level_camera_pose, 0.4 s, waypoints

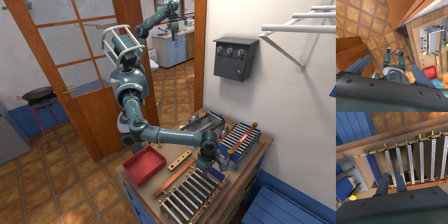R 123 663 445, 1 100 2, -73 2 -68, 19. L 29 235 1233, 0 100 0, 14 0 -99, 110. Base. Camera 1683, -5 57 82, 100 9 0
R531666361501600502427502432019 L507559558500600500514500401110 B500500500

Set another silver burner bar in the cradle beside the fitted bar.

R531675361500600499427499432019
